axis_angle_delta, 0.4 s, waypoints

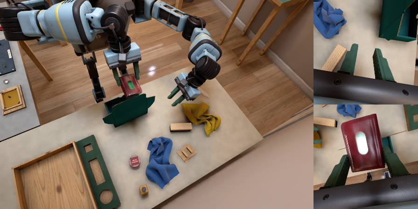R 554 3 1184, 33 0 -94, 1 -100 1, 62. L 636 170 1045, 0 -57 -82, -100 -1 0, 30. Base. Camera 935 -99 1738, -39 25 -89, 41 91 7

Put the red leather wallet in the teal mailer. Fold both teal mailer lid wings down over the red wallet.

right position: 0.0 -0.1 0.0; rotation: 0.96 -0.12 0.27 0.1; gripper: 5.2
left position: 0.0 0.0 0.0; rotation: 0.94 0.35 -0.05 0.1
base: -5.1 -4.4 3.2
